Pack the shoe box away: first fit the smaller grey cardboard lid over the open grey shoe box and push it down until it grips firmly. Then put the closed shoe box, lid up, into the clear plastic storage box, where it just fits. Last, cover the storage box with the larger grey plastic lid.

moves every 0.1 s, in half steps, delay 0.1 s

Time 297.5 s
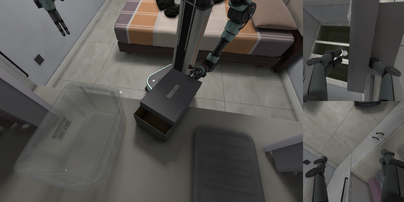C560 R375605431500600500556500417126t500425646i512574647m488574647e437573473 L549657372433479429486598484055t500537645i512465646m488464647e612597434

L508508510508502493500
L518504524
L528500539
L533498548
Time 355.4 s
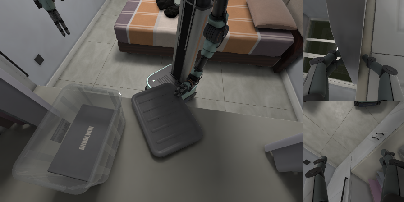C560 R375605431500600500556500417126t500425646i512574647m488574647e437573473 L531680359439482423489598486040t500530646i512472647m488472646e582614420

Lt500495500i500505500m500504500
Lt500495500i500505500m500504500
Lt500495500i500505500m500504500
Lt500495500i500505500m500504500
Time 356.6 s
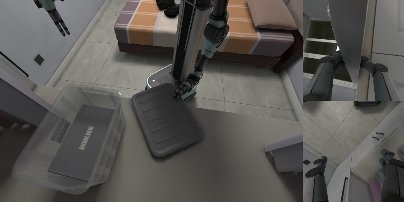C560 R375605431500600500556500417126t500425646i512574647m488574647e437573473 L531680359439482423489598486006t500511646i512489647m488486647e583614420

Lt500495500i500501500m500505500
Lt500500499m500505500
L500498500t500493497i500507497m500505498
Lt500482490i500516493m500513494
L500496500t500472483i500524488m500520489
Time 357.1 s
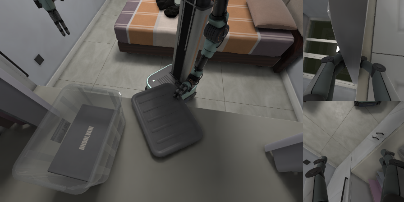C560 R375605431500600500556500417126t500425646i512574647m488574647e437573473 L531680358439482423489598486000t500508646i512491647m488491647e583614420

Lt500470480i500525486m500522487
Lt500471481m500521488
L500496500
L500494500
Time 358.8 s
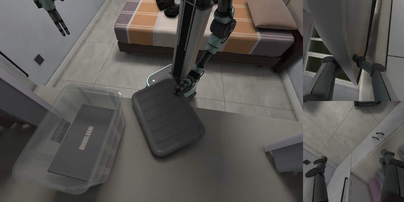C560 R375605431500600500556500417126t500425646i512574647m488574647e437573473 L531668358440478423486598483000t500504643i512492647m488490647e592611425

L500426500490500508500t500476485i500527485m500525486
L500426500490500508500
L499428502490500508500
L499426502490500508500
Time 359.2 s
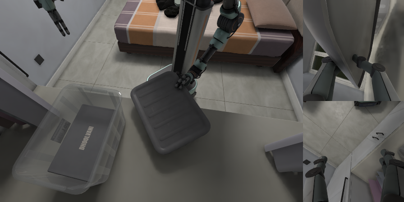C560 R375605431500600500556500417126t500425646i512574647m488574647e437573473 L531654358441471424482596477000t500504643i512491647m488490647e600606429

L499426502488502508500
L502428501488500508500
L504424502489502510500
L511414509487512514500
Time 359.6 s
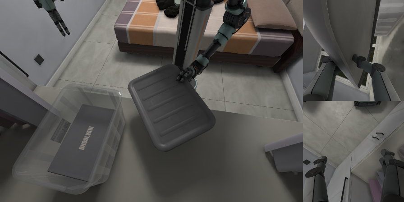C560 R375605431500600500556500417126t500425646i512574647m488574647e437573473 L531639358443464427478593471000t500504643i512491647m488490647e607601431

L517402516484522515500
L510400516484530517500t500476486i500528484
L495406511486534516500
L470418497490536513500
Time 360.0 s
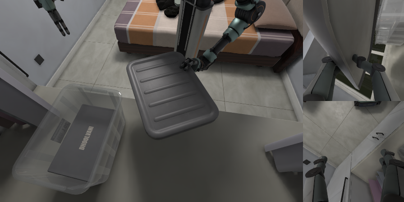C560 R375605431500600500556500417126t500425646i512574647m488574647e437573473 L532619361435452440464588469000t500504643i512491647m488490647e618593428

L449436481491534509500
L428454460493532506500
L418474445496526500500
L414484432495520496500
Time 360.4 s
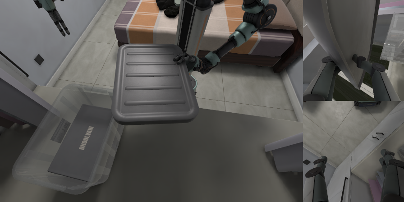C560 R375605431500600500556500417126t500425646i512574647m488574647e437573473 L520608356426447459454585475000t500504643i512491647m488490647e622591412

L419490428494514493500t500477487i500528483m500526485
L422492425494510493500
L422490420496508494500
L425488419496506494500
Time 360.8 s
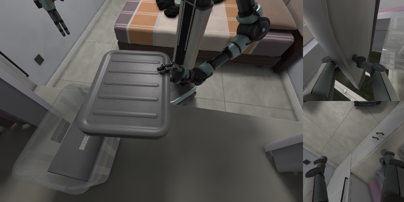C560 R375605431500600500556500417126t500425646i512574647m488574647e437573473 L503606341419450468456587477000t500504643i512491647m488490647e612597397

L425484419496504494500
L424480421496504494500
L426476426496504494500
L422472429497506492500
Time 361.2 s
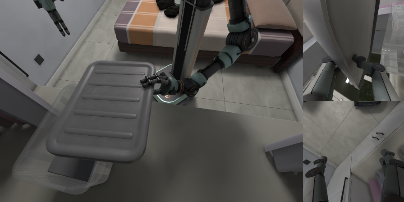C560 R375605431500600500556500417126t500425646i512574647m488574647e437573473 L487604324415454473459588477000t500504643i512491647m488490647e598602386

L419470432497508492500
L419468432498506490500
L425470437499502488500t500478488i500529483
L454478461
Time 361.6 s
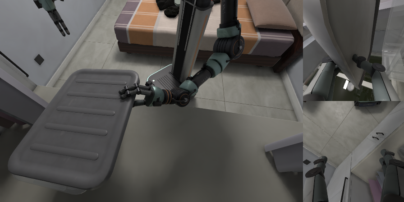C560 R375605431500600500556500417126t500425646i512574647m488574647e437573473 L470598309411460478465591478000t500504643i512491647m488490647e582604376

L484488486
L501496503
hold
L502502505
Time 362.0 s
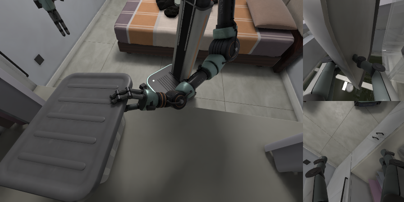C560 R375605431500600500556500417126t500425646i512574647m488574647e437573473 L466597305410463477467592478000t500505644i512491647m488490647e575604372

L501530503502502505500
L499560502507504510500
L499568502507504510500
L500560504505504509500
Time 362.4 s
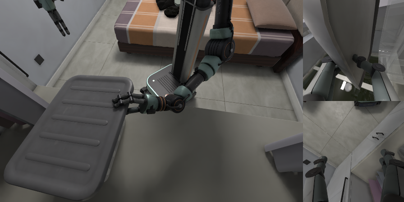C560 R375605431500600500556500417126t500425646i512574647m488574647e437573473 L466606305411460477464591481000t500505644i512491647m488490647e572605374

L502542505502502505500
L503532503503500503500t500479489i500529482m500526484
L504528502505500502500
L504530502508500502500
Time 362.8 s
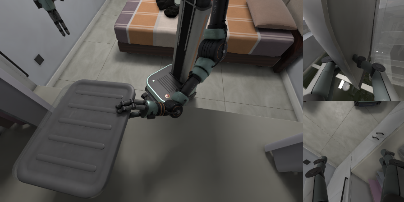C560 R375605431500600500556500417126t500425646i512574647m488574647e437573473 L466615305412459477462591485000t500505644i512491647m488491647e565606375

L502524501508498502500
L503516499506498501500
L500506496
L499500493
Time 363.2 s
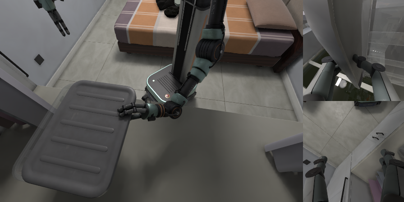C560 R375605431500600500556500417126t500425646i512574647m488574647e437573473 L466620305412460474462592489000t500505644i512491647m488491646e562607375

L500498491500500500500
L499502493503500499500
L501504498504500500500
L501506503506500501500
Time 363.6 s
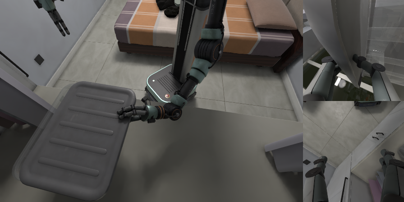C560 R375605431500600500556500417126t500425646i512574647m488574647e437573473 L466621303412461474462592491000t500505644i512492647m488491646e560606374

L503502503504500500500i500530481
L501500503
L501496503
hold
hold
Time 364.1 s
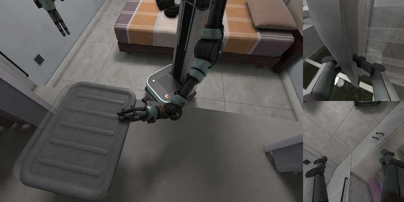C560 R375605431500600500556500417126t500425646i512574647m488574647e437573473 L466622303411462473462592493000t500505644i512492647m488491646e560606374

Lt500484492i500523487m500520489
Lt500494498i500508497m500507497
Lt500501500i500499500m500499500
Lt500502500i500498500m500498500
Lt500503499i500497499m500497499
Lt500504500i500497499m500497499
Lt500514501i500489500m500489500
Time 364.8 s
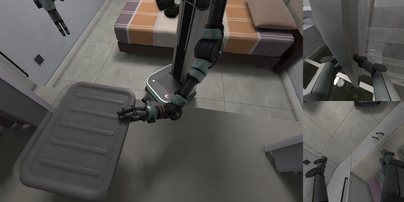C560 R375605431500600500556500417126t500425646i512574647m488574647e437573473 L466622303411462473462592493003t500509644i512489647m488488646e560606374

Lt500525501i500482500m500482501
Lt500526500m500486501
Lt500516499
Lt500502500
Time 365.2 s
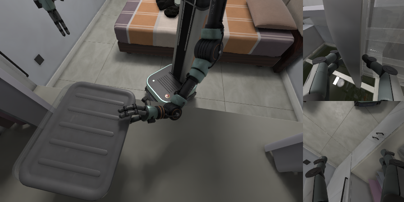C560 R375605431500600500556500417126t500425646i512574647m488574647e437573473 L466622303412462473462592493043t500533645i512473647m488473647e560606374

Lt500495501i500499500
Lt500495501
L501498503
hold
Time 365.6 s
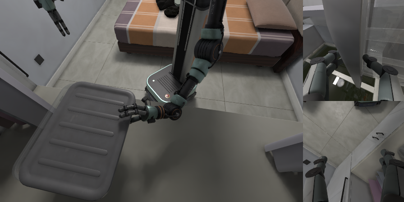C560 R375605431500600500556500417126t500425646i512574647m488574647e437573473 L466622303412462473462592493042t500531646i512471647m488472647e560606374

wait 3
L501496503501500498500
L501498503501500494500
L504500502501500489500
L504500502501500487500
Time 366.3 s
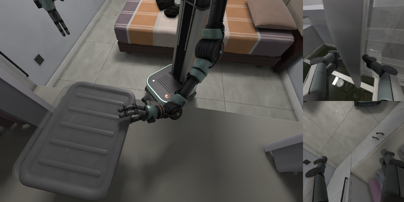C560 R375605431500600500556500417126t500425646i512574647m488574647e437573473 L465623303410465473465593494042t500530646i512471647m488472647e561606374

L504498502501500487500
L503498503501500489500
L503500503501500489500
L503500503501498487500
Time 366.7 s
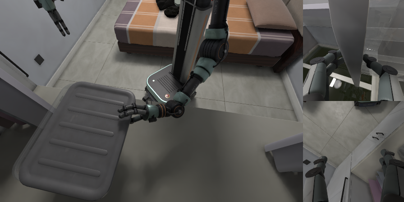C560 R375605431500600500556500417126t500425646i512574647m488574647e437573473 L466623303408472473473596494042t500530646i512471647m488472647e566606375

L504500502501498487500
L504498502501500487500
L505500502501500487500
L513498500501500489500
